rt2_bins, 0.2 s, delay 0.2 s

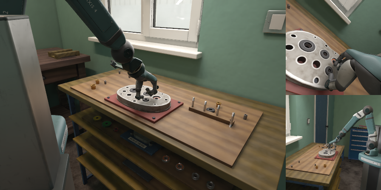R 240 -404 61, 0 0 -100, 38 -93 0, 17, tips 17 24 106, 17 69 107, 6 44 74. Base. Camera -421 -224 385, 88 -22 -41, -24 -97 1

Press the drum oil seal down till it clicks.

0 128 129 124 128 128 128 232 128 128 128 128 126 128 128 128 128 128 128 128
